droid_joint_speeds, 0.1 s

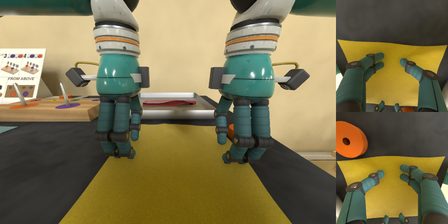R joints 94 58 -67 130 87 -91 -86, 363 -110 27, -3 1 -100, -100 4 3, 34, tips 0 -26 145, 12 25 147, -12 25 147. L joints 101 52 -73 124 -92 88 91, 374 73 28, -3 1 -100, 100 -6 -3, 34, tips 0 26 145, 12 -25 146, -12 -25 146. Torso joints 405. Base. Head 0 20. Camera 192 0 154, 94 0 -34, 0 -100 0

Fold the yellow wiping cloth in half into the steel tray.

[-0.04, -0.01, -0.03, -0.01, -0.06, 0.02, -0.01, 0.73, 0.000, 0.000, 0.000, 0.000, 0.000, 0.000, 0.000, 0.000, 0.000, -0.04, 0.01, -0.02, 0.00, -0.05, -0.02, -0.01, 0.72, 0.000, 0.000, 0.000, 0.000, 0.000, 0.000, 0.000, 0.000, 0.000, 0.000, 0.000, 0.000, 0.00, 0.00, 0.00]
